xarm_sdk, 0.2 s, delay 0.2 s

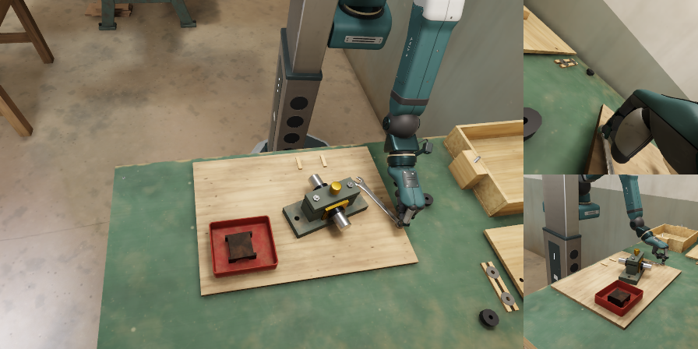R 90 -623 28, 1 -31 -95, 2 -95 31, 0, tips 21 44 81, 17 48 124, 6 44 75. Base. Camera -306 -972 725, 7 57 -82, 100 -3 7
arm.set_servo_cartesian([90.3, -622.6, 28.4, 161.8, 0.0, 1.4])
arm.set_gripper_position(0)
arm.move_thumb(21.0, 43.9, 80.7)
arm.move_index(17.2, 47.8, 124.5)
arm.move_middle(6.5, 44.0, 74.7)
base.move(0.0, 0.0, 0.0)

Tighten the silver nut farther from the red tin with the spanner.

arm.set_servo_cartesian([97.3, -614.0, 28.1, 161.9, 0.0, 1.9])
arm.move_thumb(21.5, 44.8, 80.8)
arm.move_index(17.1, 47.2, 124.7)
arm.move_middle(6.1, 43.8, 75.3)
base.move(0.1, 0.0, 0.0)
